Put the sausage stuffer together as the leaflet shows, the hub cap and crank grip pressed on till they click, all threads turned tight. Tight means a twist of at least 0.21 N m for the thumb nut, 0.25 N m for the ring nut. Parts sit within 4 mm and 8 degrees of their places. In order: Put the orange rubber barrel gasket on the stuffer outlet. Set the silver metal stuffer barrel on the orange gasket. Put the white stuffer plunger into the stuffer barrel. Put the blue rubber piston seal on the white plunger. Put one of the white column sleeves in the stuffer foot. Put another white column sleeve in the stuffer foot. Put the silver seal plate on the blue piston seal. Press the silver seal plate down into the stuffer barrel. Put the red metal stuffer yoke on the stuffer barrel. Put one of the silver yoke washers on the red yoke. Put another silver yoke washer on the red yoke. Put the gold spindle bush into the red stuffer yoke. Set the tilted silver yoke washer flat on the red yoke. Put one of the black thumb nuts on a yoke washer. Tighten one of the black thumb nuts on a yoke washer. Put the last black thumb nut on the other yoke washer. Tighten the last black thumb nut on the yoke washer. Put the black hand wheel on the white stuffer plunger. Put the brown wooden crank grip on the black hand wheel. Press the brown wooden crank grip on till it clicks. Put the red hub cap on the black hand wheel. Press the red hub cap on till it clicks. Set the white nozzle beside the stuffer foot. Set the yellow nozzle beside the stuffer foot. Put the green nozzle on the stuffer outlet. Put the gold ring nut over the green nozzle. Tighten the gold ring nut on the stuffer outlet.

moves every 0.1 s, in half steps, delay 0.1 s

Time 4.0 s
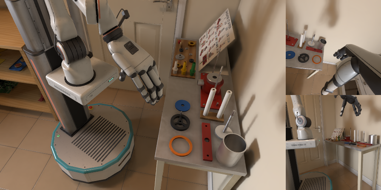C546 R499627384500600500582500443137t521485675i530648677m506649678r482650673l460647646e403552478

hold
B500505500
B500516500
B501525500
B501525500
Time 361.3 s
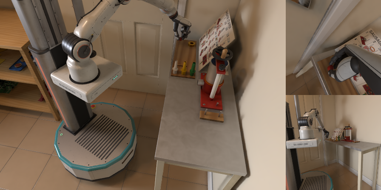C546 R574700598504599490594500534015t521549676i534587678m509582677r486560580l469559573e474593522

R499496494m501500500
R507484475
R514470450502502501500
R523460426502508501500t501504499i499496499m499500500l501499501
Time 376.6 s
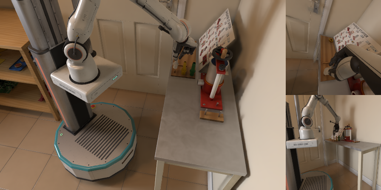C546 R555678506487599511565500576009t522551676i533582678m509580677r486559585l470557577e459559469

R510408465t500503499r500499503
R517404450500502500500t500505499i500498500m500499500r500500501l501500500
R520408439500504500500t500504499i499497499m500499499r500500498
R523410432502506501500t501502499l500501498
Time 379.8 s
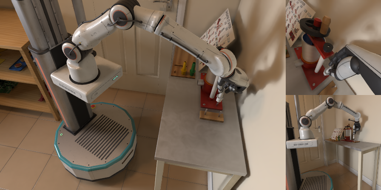C546 R603681432496598517594498533009t522551677i534582679m509580678r486557590l470556581e485586442

Rr500500501l500500501
R497496500498500499500
hold
hold
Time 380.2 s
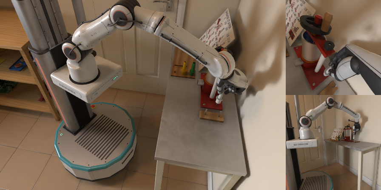C546 R603681432497599517594497533009t522551676i534582678m509580678r486557591l470556582e485585442

R496498499500500497500
hold
R494498501498500496500
R494498501498500496500
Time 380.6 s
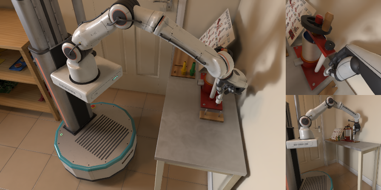C546 R603681432499599516594496533009t522551676i534582678m509580678r486557591l470556582e484584443

R496498502
R497498500500500497500
R497504500
R497510500
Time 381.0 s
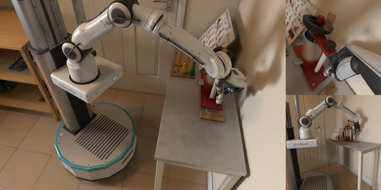C546 R603681432501599515594494533009t522551676i534582678m509580678r486557591l470556582e484583443

R497514500r500500501
R497512500
R496506499
hold
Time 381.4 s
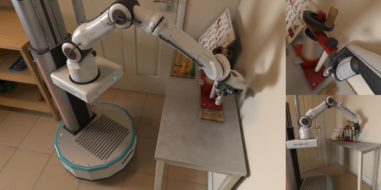C546 R603684432501599516594494533009t522551676i534582678m509580678r486557592l470556582e484584443

hold
hold
R498506499
R498514499
R497516500
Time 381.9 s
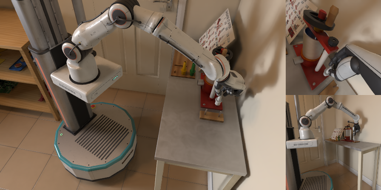C546 R603685432501599515594494533009t522551676i534582678m509580678r486557592l470556582e485585442

R497514500t500501500
Ri500499500
Rt500499500i500501500m500501500
Rt500499500i500502500m500502500
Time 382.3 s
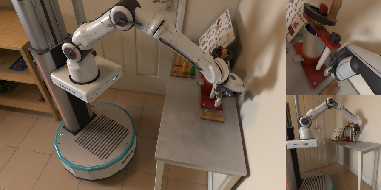C546 R603688432501599516594494533009t521551677i534582679m509580678r486557592l470556582e485586442

Rt500498500i500502500m500503500
Rt500496500i500505500m500505500
Rt500492500i500508500m500509500r500500501l500500501
Rr500500502l500500502
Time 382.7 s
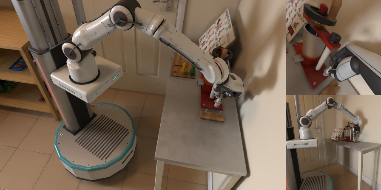C546 R603688432501599516594494533015t521548677i534585679m509584678r486557592l470556582e485586442

hold
Rl501500501
hold
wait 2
R497466500t500497500i500503499m500503500
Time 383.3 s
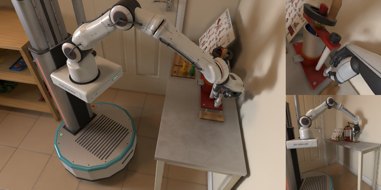C546 R603688432501599516594494533028t521542677i534591679m509591678r486557594l470556584e485586442

R497432500
R497404500
R497398500
R497398500
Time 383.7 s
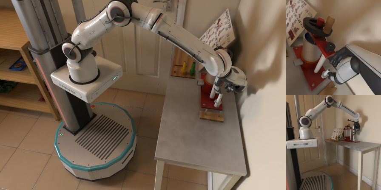C546 R603673432501599515594494533034t521539677i534594678m509594678r486557594l470556584e481580444

R498398503
R496394505
R496392505500498500500
R495388506
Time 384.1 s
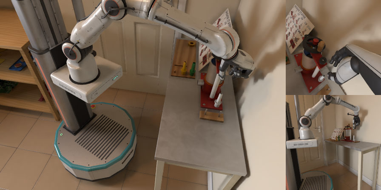C546 R603651433501599515594494533034t521539677i534594678m509594678r486557594l470556584e477575446

R495390509499498502500
R494388511499496502500
R494390513
R492390519500496500500
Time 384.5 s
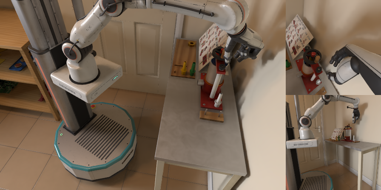C546 R602627435501599514593494535034t521539677i534594678m509594678r486557594l470556584e476574447

R490394525500494500500
R486400537500492500500
R482416549499492502500
R475446567497490500500
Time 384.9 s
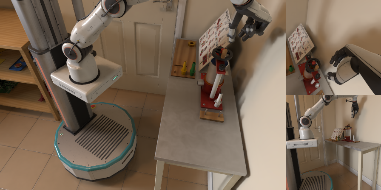C546 R600605442500599514592494539034t521539677i534594678m509594678r486557594l470556584e479576449

R472484577496488499500
R466520585496484499500
R463546586497484500500
R460558580498484499500
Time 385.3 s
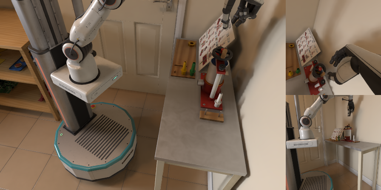C546 R595602457500599511588495547034t521539677i534594678m509594678r486557594l470556584e472569455

R455562579497484498500
R454562578496484499500
R453562575496484499500
R452566574496482499500
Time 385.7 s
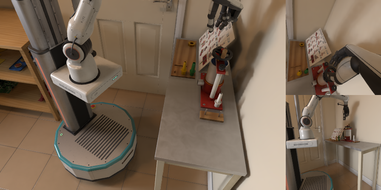C546 R585618476499600507581496558034t521539677i534594678m509594678r486557594l470556584e458559464

R447568573496482499500
R450566570496482499500
R454568568496480499500
R459578565496482499500
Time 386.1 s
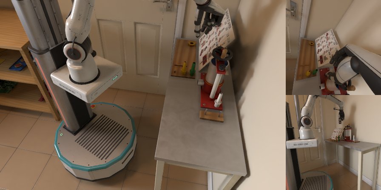C546 R575633492500600503572498569034t521539677i534594678m509594678r486557594l470556584e452556468

R467586555497484498500
R475592539498490499500
R484600523500496500500
R492606514
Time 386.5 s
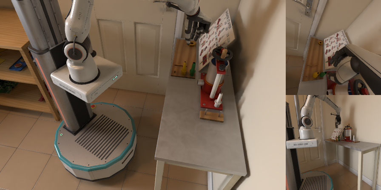C546 R569653502500600499565500576034t521539677i534594678m509594678r486557594l470556584e453557470

R495608506
R498596503
R497582500501500498500
R498546499
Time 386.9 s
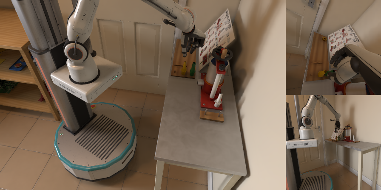C546 R568675504500600500565500576034t521539677i534594678m509594678r486557594l470556584e461561471

R500512497
hold
hold
R497518500
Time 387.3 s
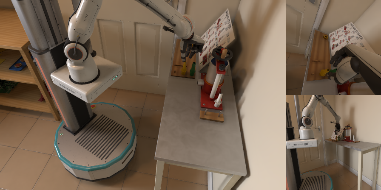C546 R568679504500600500565500576034t521539677i534594678m509594678r486557594l470556584e462561471

R497538500
R498548499
R501540498
R498522499
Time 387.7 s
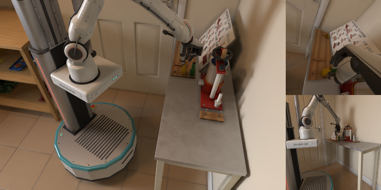C546 R568687504500600500565500576034t521539677i534594678m509594678r486557594l470556584e467564471

R497506500
hold
Rt500503500i499499500m500497500
Rt500509500i499493500m500492500
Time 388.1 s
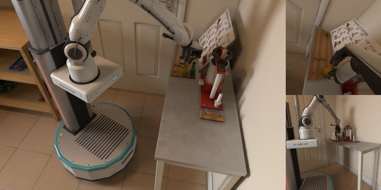C546 R568690504500600500565500576034t521539677i534594678m509594678r486557594l470556584e467564471

Rt500511500i500489500m500489500
Rt500504500i500490500m500495500
Rt500504500i500496500m500496500
Rt500501500i500501500m500499500
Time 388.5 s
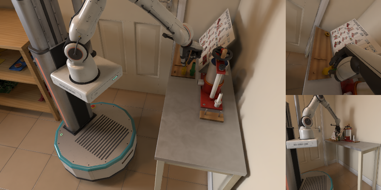C546 R568689504501600500565499576015t521548677i534584678m509584678r486557594l470556584e467564471

Rt501509497i499498499m500495498r500500498l500500498
Rt501515495i499494498m500493497r500500496l500500496
Rt502516494i499492497m500493496r500500496l501501496
Rt502513496i499491497m500495498r500500496l501501496
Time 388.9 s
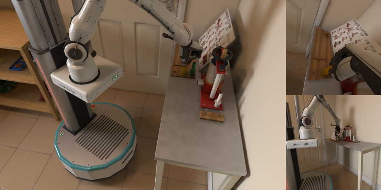C546 R568689504501600500565499576007t521553675i534585678m509579676r486557591l470556581e467564471

R498494499t502510497m500498499r499500496l501501497
R498480499t501507498i498492498m500500501r499500496l500501497
R498464499r500501496l500501497
R498456499r500501496l500501497
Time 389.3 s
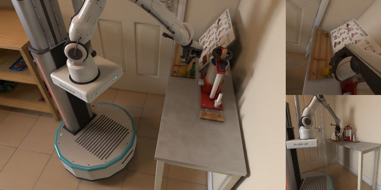C546 R568687504501600500565499576007t521554675i534585678m509578676r486557586l470557577e465563471

R497458500m500499500r500501496l500501497
R497474500r500501497l500501497
Rt502506499m500500501r500501497
Rm500501500r499502498
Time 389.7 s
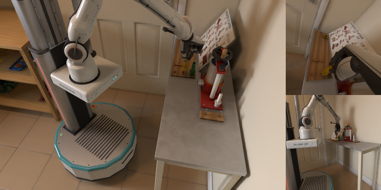C546 R568680504501600500565499576007t521553675i534584678m509577676r486559581l469559573e463561471

Rt502505499i499493498
R498492499t501503499i499496499m500502501r499502499
R498460499500502500500t501502499m500502501r500501500
R498424499500504500500m500502501r500500501l501500501
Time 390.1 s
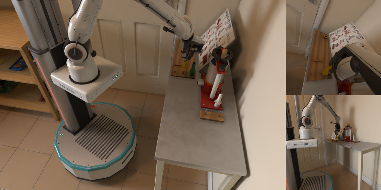C546 R568679504500600500565500576008t521552676i534585678m509578677r485560580l469559573e461561471

R502400501500506500500i499495498r500500502
R504392501500508503500t501504500m500499500l501499502
R509390502499512504500t502507498i499494498m500497499l501500500
R518390504498516503500t502511497i499493498m500496498r500501499l500500499
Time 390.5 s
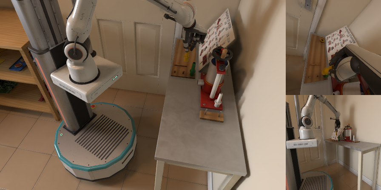C546 R569658504500600501569500572009t521551676i533583677m509579677r486560582l469558574e453557471

R528396507498524503500t502510497r500501498
R539412508499530504500t501507498i499494498m500499499
R547434509499534504500l500501499
R551454507499536504500t501506498m500500501
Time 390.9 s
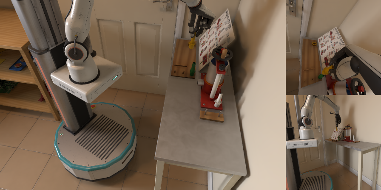C546 R576637506497600500582503558007t521552676i534583678m509578676r486561580l469559573e453557472

R553470504499536504500r500500499
R553476501499536504500t502506499
R552482498498536503500t502505499i499495499
R557484492498538503500
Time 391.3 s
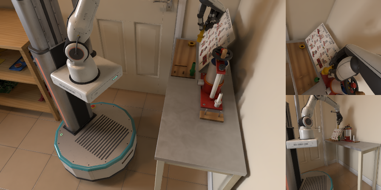C546 R588631507492600501594507533008t521552676i534583678m509578677r486561579l468560572e462562475

R561488487498536503500t501503499i499496499m500501500l501499501
R567494479498536503500t501502499i499497499m500502500r500499502l501499502
R575506470498536503500t500501499r500499504l501498503
R577524464499534502500t500501500r500498505l501498504
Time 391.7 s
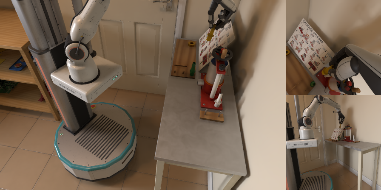C546 R602629503489599502599511506009t522551676i534584678m509579677r486560581l469559573e477572478

R567552466499528502500t501504499m500499500
R552574472499520502500t501508498i499495499m500498499r499500500l501500501
R535588479499512502500t501509498m500497499r499501497l501501498
R522590485498508499500t501507498m500498499l501501497
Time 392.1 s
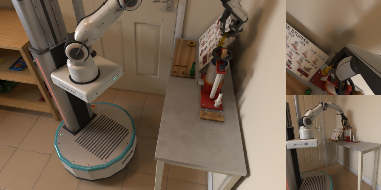C546 R615640497487599504598514487009t521551676i533583678m509579677r486559585l469557577e488583479

R513592490498506499500t501505499r500501497l500501497
R508592493500504497500t501503499i499496498m501500500l500501499
R504594495t501502500i500497499m500501501r500501500l500500501
R501592496t500502500r500499502l501499503
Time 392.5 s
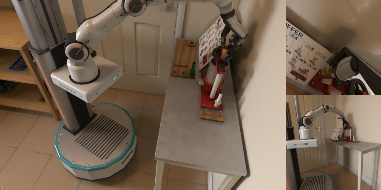C546 R620662495486599504597514482009t521551676i533583678m509579677r486560581l469559573e492589479

R500586497i500498499r500499504l501499503
R498578499t500501499r500499504l501499503
R497546500m500501500r500499504l501499503
Rr500499503l501499503
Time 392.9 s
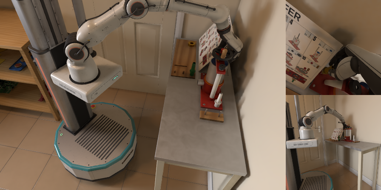C546 R620681494487599505597514482010t521550677i534583678m509580678r486559586l469557577e494592479

Rt501503500r500499503
Rt501507499i499497500m500498499r500500501l501500500
R497498500499500502500t502510497i499495499m500496498r500501497l500501497
R498498499498500506500t501508498l501501497
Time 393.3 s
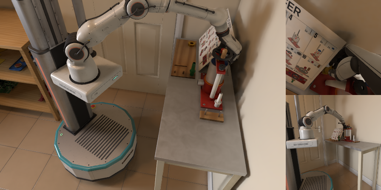C546 R620681494487599504597514482009t521552676i534584678m509580677r486558588l470556579e494592479

R500496500498498509500t501505499m500498500r500501496l501501497
Rt500502500i499496499m500500501r500501497l500501497
Rr500500499l500500499
Rt501502499i499497499r500500501l500500501
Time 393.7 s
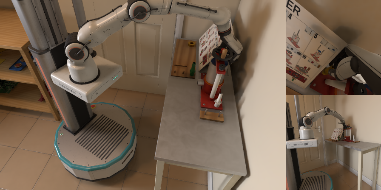C546 R620681495483598503597518483009t521551677i534583678m509579678r486559583l469558575e496596479

Rm500501500r500499503l501499503
Rt501502499i500498499r500499503l501499503
R497498500t500502500r500499503l501499503
R496500502r500500503l500500503
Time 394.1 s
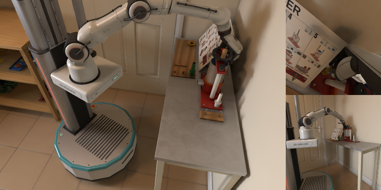C546 R620681495483598503597518483010t521551676i534583678m509580678r486558587l470556578e496596479

R496506502t500501500
R497510500r500500502l500500502
R497512498
R497512498r500499501
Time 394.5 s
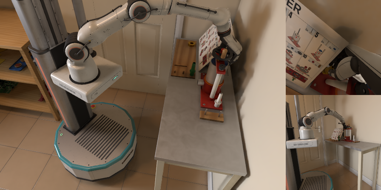C546 R620683495483598503597518483010t521550677i534583678m509580678r486558590l469556581e497596479

R497506500r500499501l501500501
hold
hold
Ri499499500
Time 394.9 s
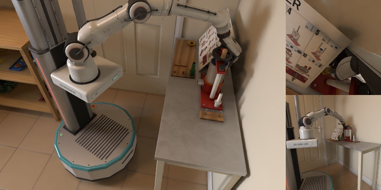C546 R620684495483598503597518483010t521550677i534583678m509580678r486557591l470556582e497596479

R496498499
R497504498
R498508499i500499500
Rt500501500
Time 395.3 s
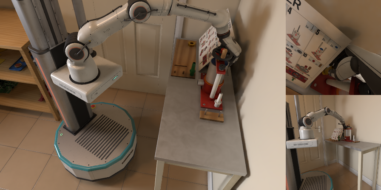C546 R620685495483598503597518483010t521550677i533583678m509580678r486557591l470556582e497597479

R497500500t500499500i500501500
Rt500498500i500502500m500502500
Rt500498500i500503500m500503500
Rt500497500i500503500m500503500
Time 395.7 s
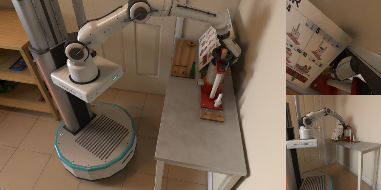C546 R620686495483598503597518483013t521549677i534585678m509581678r486557591l470556582e497597479

Rt500494500i500507500m500508500r500500501l500500501
Rt500494500i500505500m500508500r500500502l500499502
hold
Rr500500502
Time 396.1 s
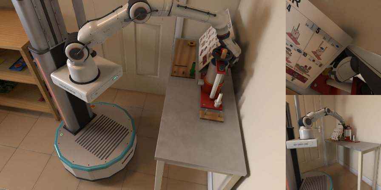C546 R620686495483598503597518483027t521542677i534591678m509590678r486557592l470556584e497597479

Rm500501500
hold
hold
hold
R497468500t501496500i500504500m500504500
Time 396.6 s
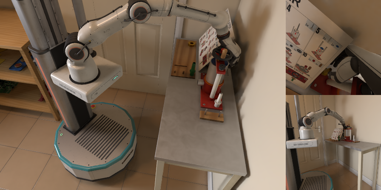C546 R620686495483598503597518483028t521542677i534591678m509591678r486557594l470555584e497597479

R497438500
R496416499
R494416498499500502500
R493412499
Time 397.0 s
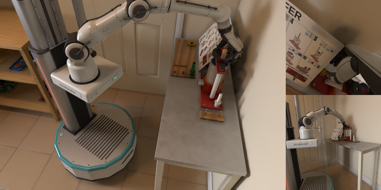C546 R620675495483599503597517483036t522538677i534595678m509595678r486557594l470555584e495594479

R492410501496500502500
R489408501494500501500
R485406503492500501500
R478402503489498501500
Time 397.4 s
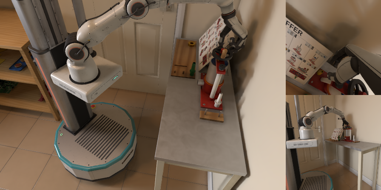C546 R618654495483599500597517482036t522538677i534595678m509595678r486557594l470555584e494591480

R466404504486498502500
R451416504479498501500
R437432509470496502500
R432462512466496504500
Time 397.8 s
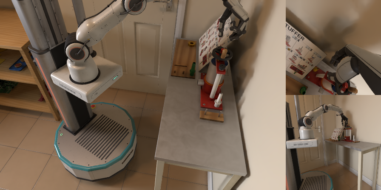C546 R611634495483598487597514481036t522538677i534595678m509595678r486557594l470555584e487583484

R433486514463496504500
R442502515462496503500
R449506516460496502500
R454510517462496503500
